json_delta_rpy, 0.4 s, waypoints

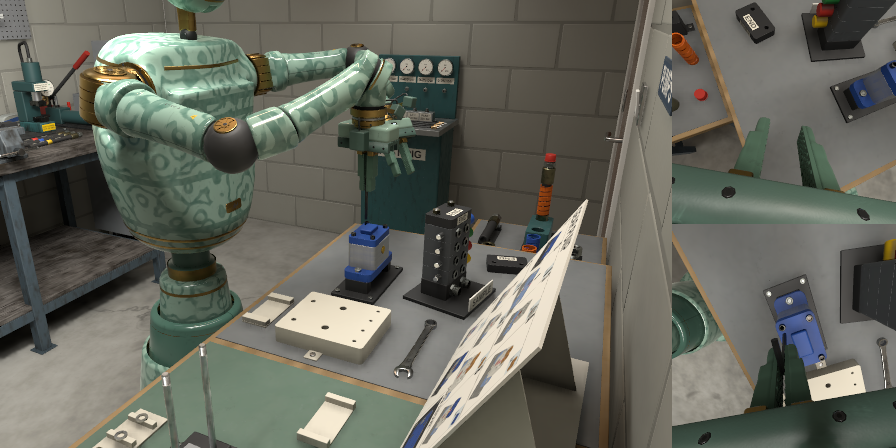R 518 -49 201, -1 1 -100, 99 -12 -1, 4. L 516 174 176, 48 -32 -82, -54 -84 0, 30. Base. Camera 908 -999 506, -41 84 -35, 90 43 0

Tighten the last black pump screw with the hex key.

{"right": {"position": {"x": -1.0, "y": 3.7, "z": -2.1}, "rotation": {"roll": 0.2, "pitch": -0.5, "yaw": 0.9}, "grip": 0.00}, "left": {"position": {"x": -0.1, "y": -0.1, "z": 0.0}}, "base": {"forward": -0.1, "left": 0.0, "turn_left": 0.0}}
